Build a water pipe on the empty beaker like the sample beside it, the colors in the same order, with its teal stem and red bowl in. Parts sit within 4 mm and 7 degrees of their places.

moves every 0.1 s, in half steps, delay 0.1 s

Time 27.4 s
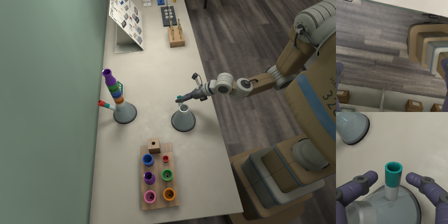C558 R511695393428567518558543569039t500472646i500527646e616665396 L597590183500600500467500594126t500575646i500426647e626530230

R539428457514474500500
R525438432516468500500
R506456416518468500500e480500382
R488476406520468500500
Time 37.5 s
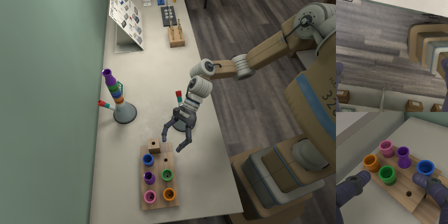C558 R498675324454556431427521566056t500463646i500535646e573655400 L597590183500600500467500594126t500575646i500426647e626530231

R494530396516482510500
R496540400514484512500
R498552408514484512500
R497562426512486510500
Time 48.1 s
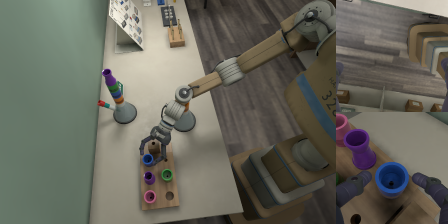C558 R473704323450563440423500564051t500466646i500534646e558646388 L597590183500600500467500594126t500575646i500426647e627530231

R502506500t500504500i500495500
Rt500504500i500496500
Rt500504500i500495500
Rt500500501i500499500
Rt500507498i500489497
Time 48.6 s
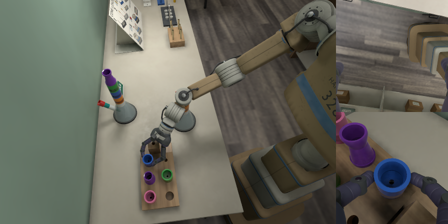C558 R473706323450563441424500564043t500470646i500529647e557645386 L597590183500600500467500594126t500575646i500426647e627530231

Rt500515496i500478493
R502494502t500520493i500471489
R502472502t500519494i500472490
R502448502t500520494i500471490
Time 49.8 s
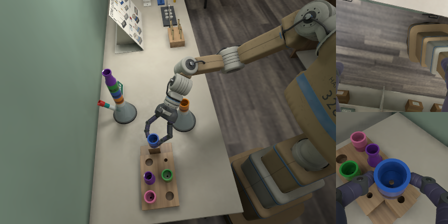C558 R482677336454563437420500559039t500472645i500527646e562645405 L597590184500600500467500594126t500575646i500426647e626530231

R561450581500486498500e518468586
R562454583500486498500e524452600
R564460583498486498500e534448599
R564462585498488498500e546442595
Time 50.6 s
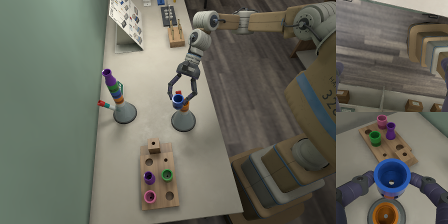C558 R508661370464563431411500546039t500472645i500527646e579629442 L597590184500600500467500594126t500575646i500426647e626530230

R518506522
R508502508500498498500
hold
hold
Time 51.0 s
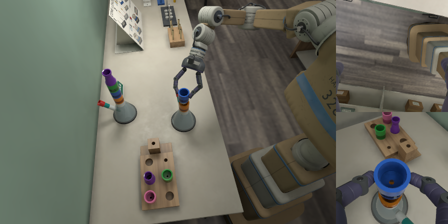C558 R512662377467563430410500543039t500472645i500527646e585628445 L597590184500600500467500594126t500575646i500426647e626530230

hold
hold
hold
R504496498
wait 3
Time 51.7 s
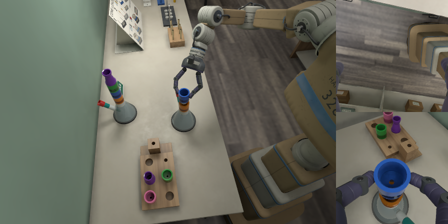C558 R513662376467563430410501543039t500472645i500527646e585628445 L597590184500600500467500594126t500575646i500426647e626530230

R506504504500500502500
R508512508
R506520506
R504522502
R502520500
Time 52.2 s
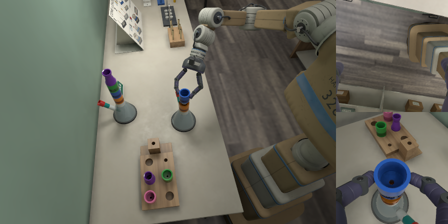C558 R513665378467563430410500543039t500472645i500527646e586629445 L597590184500600500467500594126t500575646i500426647e626530230

R502518500
R504516498
R504514498
hold
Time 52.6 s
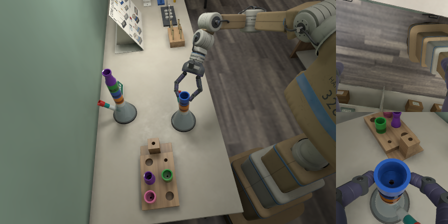C558 R513670378467563429410500543039t500472645i500527646e587631444 L597590184500600500467500594126t500575646i500426647e626530230

R502500500
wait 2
Rt500510497i500485496
Rt500499500i500499500
Rt500498500i500502500
Rt500496500i500504500
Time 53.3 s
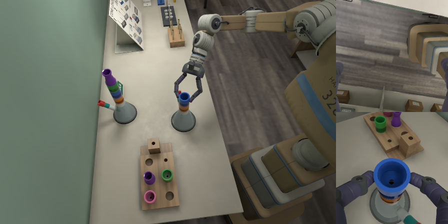C558 R513671378467563429410500543042t500470646i500528646e587631444 L597590184500600500467500594126t500575646i500426647e626530230

Rt500495500i500506500
Rt500495500i500506500
Ri500504500
hold
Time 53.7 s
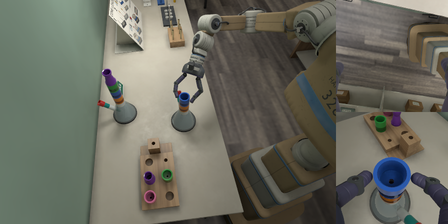C558 R513671378467563430410500543053t500465646i500535646e587631444 L597590184500600500467500594126t500575646i500426647e626530230

R500492490
R497486472
R489488446
R481502420
R478514404
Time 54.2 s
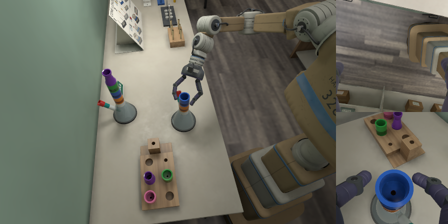C558 R512670372467563430410500543054t500464646i500535646e584632442 L597590184500600500467500594126t500575646i500426647e626530230

R476520400
R476522404
R476526402502500500500
R476528404
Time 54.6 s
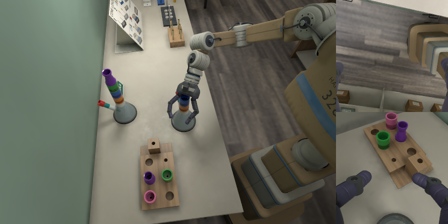C558 R506674351467563430410500543054t500464646i500535646e574640429 L597590184500600500467500594126t500575646i500426647e626530230

R476530406
R478534406
R478536408
R476540410
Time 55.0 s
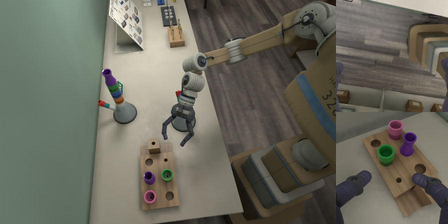C558 R500682331467564430409500542054t500464646i500535646e566646412 L597590184500600500467500594126t500575646i500426647e626530231

R476544410502502500500
R481544424
R487540448
R494528476
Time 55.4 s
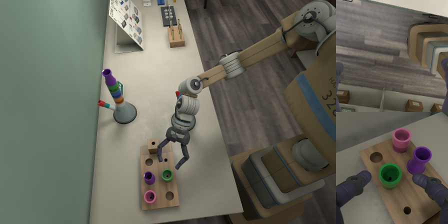C558 R495691312468564431409500543054t500464646i500535646e561647395 L597590183500600500467500594126t500575646i500426647e626530231

R500514492
Rt500499500
hold
R502496502
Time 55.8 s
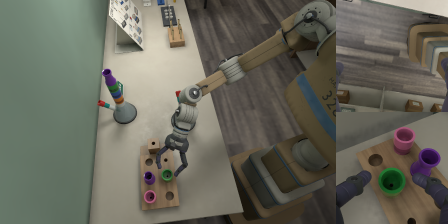C558 R494695308467564431410500543054t500464646i500535646e561648391 L597590183500600500467500594126t500575646i500426647e626530231

hold
hold
R500496504
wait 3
R502512498
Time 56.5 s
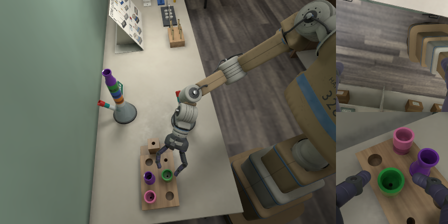C558 R494695309467564431410500543055t500463646i500535646e561648391 L597590183500600500467500594126t500575646i500426647e626530231

R500530496
R500540494
R498542494t500505500i500496500
R500532496
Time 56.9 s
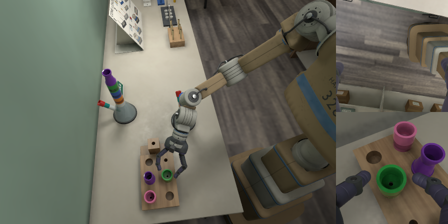C558 R493701308467564431410500543055t500463646i500535646e561648389 L597590183500600500467500594126t500575646i500426647e626530231

R500520498i500496500
R502508502t500504500i500496500
R502502502t500504500i500496500
Rt500504500i500496500
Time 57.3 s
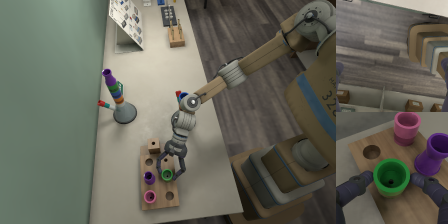C558 R493706307467564431410500543046t500468646i500531646e561648386 L597590183500600500467500594126t500575646i500426647e626530231

Rt500499500i500500501
Rt500507499i500489498
Rt500514496i500478493
R502492502t500520494i500471489
R504470502
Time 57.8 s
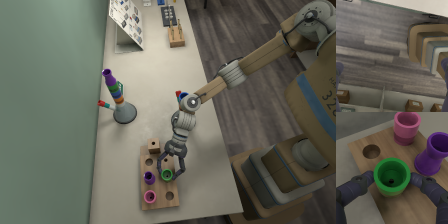C558 R493706307467564431410500543041t500471646i500528646e561648386 L597590183500600500467500594126t500575646i500426647e626530231

R504444506t500521493i500472490
R508420524
R513408546
R519406566
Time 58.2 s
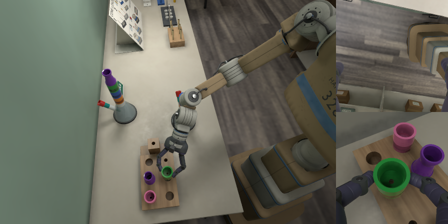C558 R494697308467564431410500543039t500471646i500527646e561648391 L597590183500600500467500594126t500575646i500426647e626530231

R523416576e497480568
R524420584
R526426586
R526432588
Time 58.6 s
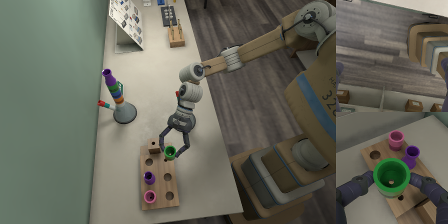C558 R498678324466564431410499544039t500471645i500527646e562645406 L597590183500600500467500594126t500575646i500426647e626530231

R526434590e507456580
R528434595e510444590
R528438597e518434594
R528442597e528430591
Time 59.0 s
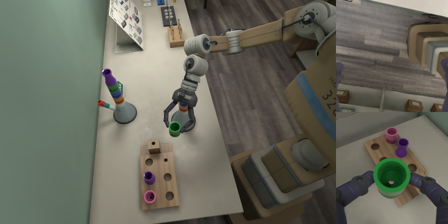C558 R503665343466564431410499544039t500471645i500527646e565637423 L597590184500600500467500594126t500575646i500426647e626530231

R528444597
R530448599
R530454599
R525472580
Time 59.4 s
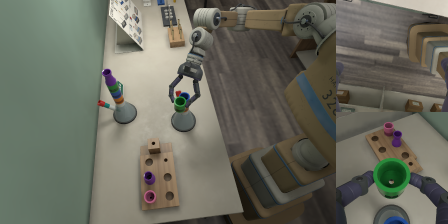C558 R509654363466564431410499543039t500471645i500527646e574624442 L597590184500600500467500594126t500575646i500426647e626530231

R519490558
R511498532
hold
R502496500500498500500
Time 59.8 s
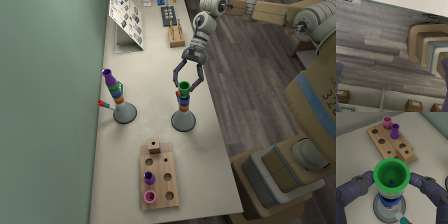C558 R513651377467564431410500543039t500471645i500527646e582620448 L597590184500600500467500594126t500575646i500426647e626530230

hold
hold
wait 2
R504498498
R504498496
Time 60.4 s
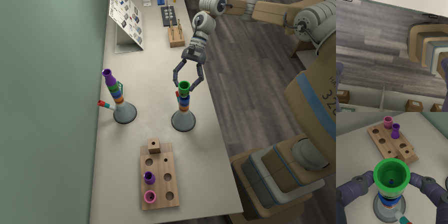C558 R512651377468564430409500542039t500471645i500527646e582619448 L597590184500600500467500594126t500575646i500426647e626530231

hold
hold
hold
R506504506498500500500
R508512510
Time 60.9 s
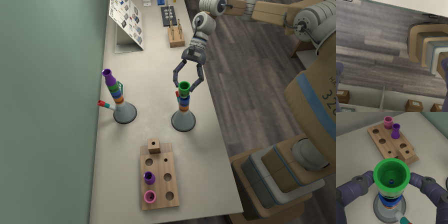C558 R513651376468564430409500542039t500471645i500527646e582620448 L597590184500600500467500594126t500575646i500426647e626530231

R508518508
R504520502
R504522500
R504520500
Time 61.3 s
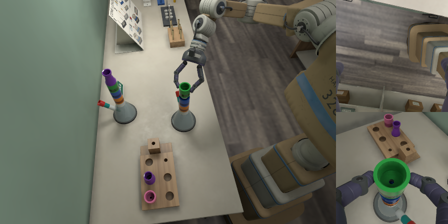C558 R513655378468563430409501542039t500471645i500527646e584622447 L597590184500600500467500594126t500575646i500426647e626530231

R504516500
R502512500
R502506498
hold
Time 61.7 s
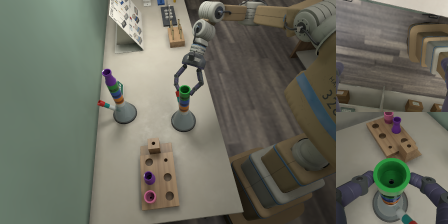C558 R513660378468564430409501542039t500471645i500527646e585624447 L597590184500600500467500594126t500575646i500426647e626530230

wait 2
Rt500511497i500485496
R504500500t500501500i500499500
Rt500498500i500502500
R504500500500500498500t500496500i500504500
Rt500495500i500505500
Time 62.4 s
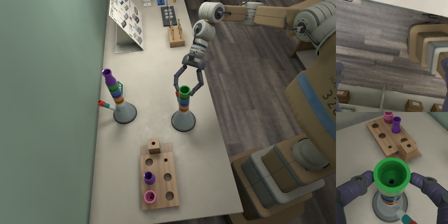C558 R513660378468564430409501542044t500470646i500530646e585624447 L597590184500600500467500594126t500575646i500426647e626530230

R502496498t500495500i500505500
Rt500497500
Ri500502501
R498492490
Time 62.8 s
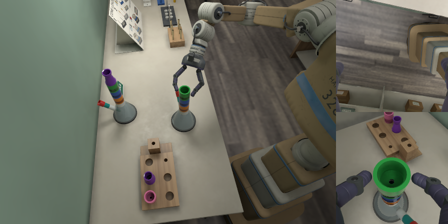C558 R513660378468564430409501542053t500465646i500534646e584624447 L597590184500600500467500594126t500575646i500426647e626530230

R489486472500502502500
R477490448500506502500t500502500i500496499
R465506425500510500500t500509499i500487498
R460518411500514500500t500503500i500494499
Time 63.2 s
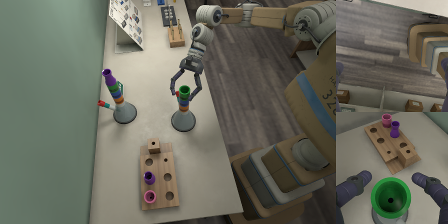C558 R509659370466564431411501545051t500465646i500533646e580624445 L597590184500600500467500594126t500575646i500426647e626530231

R458524409500518502500t500511498i500485497
R460528409500518502500t500497501i500505501
R460532409500518500500
R460536409500518500500
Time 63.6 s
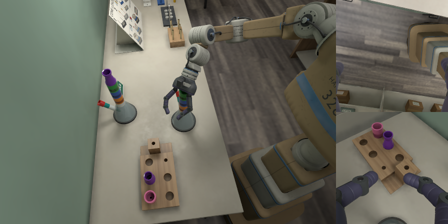C558 R499665351458564435416501555037t500472645i500525645e570633432 L597590184500600500467500594126t500575646i500426647e626530231

R460536411500518502500
R460540411500518502500
R460542413500518502500
R462544415500516502500
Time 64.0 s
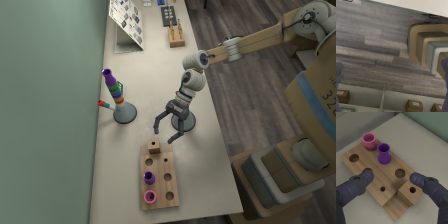C558 R490674332451563441424501565048t500467646i500532646e563642414 L597590184500600500467500594126t500575646i500426647e626530231

R462546417500518502500
R462548417500518502500
R463552419500518500500
R471552435500514502500
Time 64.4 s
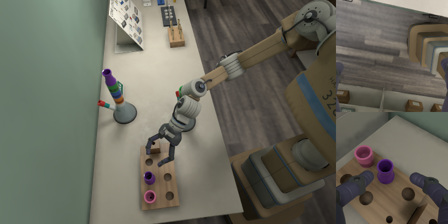C558 R481684314444563447432501573048t500467646i500532646e561647395 L597590183500600500467500594126t500575646i500426647e626530231

R479546454500510502500
R488532476500506502500
R498514494
hold
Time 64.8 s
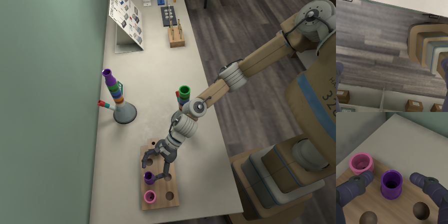C558 R476692305440563450436500577048t500467646i500532646e559647382 L597590183500600500467500594126t500575646i500426647e626530231

hold
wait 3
R502498504
hold
R500498504
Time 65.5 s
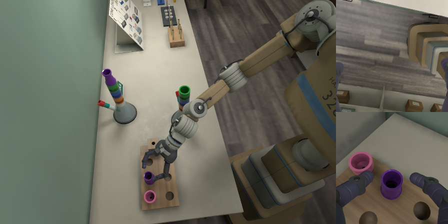C558 R476693305440563450436500577048t500467646i500532646e560647382 L597590183500600500467500594126t500575646i500426647e626530231

hold
hold
R502508500
R500522498
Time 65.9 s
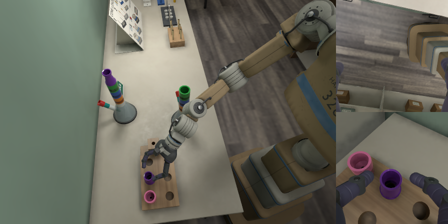C558 R476693306440563450436500577048t500467646i500532646e560647382 L597590183500600500467500594126t500575646i500426647e626530231

R498538496
R496548496t500505500i500495500
R498540498
R500524500t500505500
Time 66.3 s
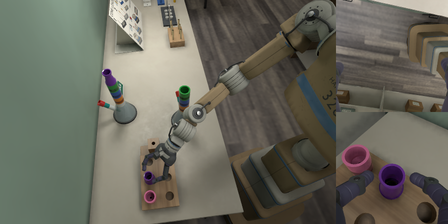C558 R475701305440563450436500577047t500468646i500531646e560646377 L597590183500600500467500594126t500575646i500426647e626530231

Rt500505500i500495500
R502500502t500505500i500495500
Rt500505500
Rt500505500i500496500
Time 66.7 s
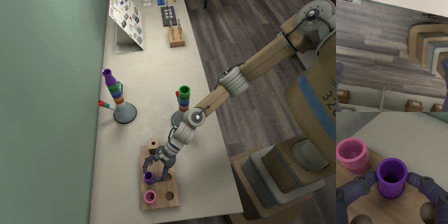C558 R475704304440563450436500577033t500475646i500525646e560646375 L597590183500600500467500594126t500575646i500426647e626530231

Rt500505500i500496500
Rt500505500i500496500
Rt500501500i500499500
Rt500507497i500489496
R502484502t500514494i500478492
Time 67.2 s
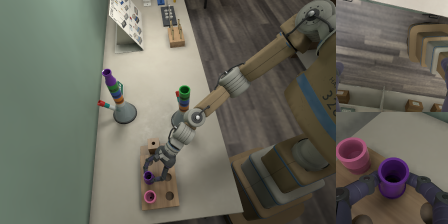C558 R475704304440563450436500577025t500480647i500522647e560646375 L597590183500600500467500594126t500575646i500426647e626530231

R502460502t500519491i500471487e490494516
R506434508500498500500t500518492
R510412520500496500500t500519492
R517404534500492500500
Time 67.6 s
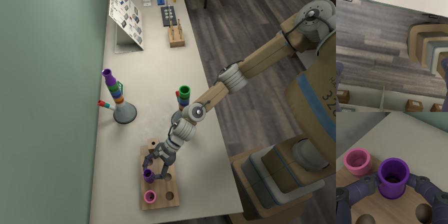C558 R476695305441563450436500577021t500482645i500520646e559646379 L597590183500600500467500594126t500575646i500426647e626530231

R525408548500488500500
R529410561500486500500e493488562
R533416567500486500500e491482562
R535422571500486498500e489478562
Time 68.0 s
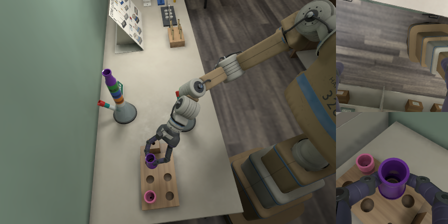C558 R481676315444563446430500571021t500482645i500520646e559646392 L597590183500600500467500594126t500575646i500426647e626530231

R537428575500484498500
R539432577500484498500
R541434579500484498500
R543434581500484498500e499454576
